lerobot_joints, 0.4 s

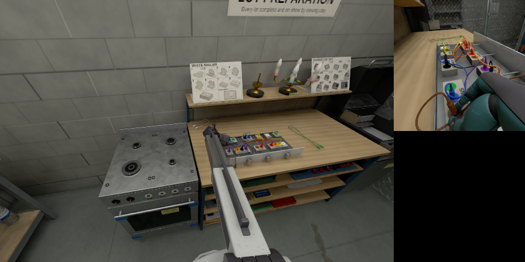R joints 9 80 275 -51 -70 142, 842 -278 51, 54 -32 -78, -54 -84 -3, 1, tips 15 33 122, 16 63 122, 6 35 81, -9 31 77, -18 32 69. Torso joints 692. Base. Camera 38 151 825, 77 -18 -61, -23 -97 0
{"j1.pos": 8.9, "j2.pos": 80.0, "j3.pos": 274.8, "j4.pos": -51.0, "j5.pos": -70.4, "j6.pos": 141.6, "grip.pos": 1, "thumb_x.pos": 15.3, "thumb_y.pos": 33.3, "thumb_z.pos": 122.0, "index_x.pos": 15.6, "index_y.pos": 63.4, "index_z.pos": 122.4, "middle_x.pos": 6.4, "middle_y.pos": 34.5, "middle_z.pos": 80.9, "ring_x.pos": -8.6, "ring_y.pos": 31.4, "ring_z.pos": 77.0, "little_x.pos": -18.3, "little_y.pos": 31.8, "little_z.pos": 69.0, "t1.pos": 692.2, "forward.pos": 0.0, "left.pos": 0.0, "turn_left.pos": 0.0}

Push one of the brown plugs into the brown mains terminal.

{"j1.pos": 8.9, "j2.pos": 80.0, "j3.pos": 275.9, "j4.pos": -51.0, "j5.pos": -70.2, "j6.pos": 141.6, "grip.pos": 4, "thumb_x.pos": 15.5, "thumb_y.pos": 32.7, "thumb_z.pos": 122.2, "index_x.pos": 15.1, "index_y.pos": 65.2, "index_z.pos": 122.3, "middle_x.pos": 6.4, "middle_y.pos": 36.3, "middle_z.pos": 86.3, "ring_x.pos": -8.4, "ring_y.pos": 31.5, "ring_z.pos": 77.7, "little_x.pos": -17.9, "little_y.pos": 32.4, "little_z.pos": 70.0, "t1.pos": 692.1, "forward.pos": 0.0, "left.pos": 0.0, "turn_left.pos": 0.0}
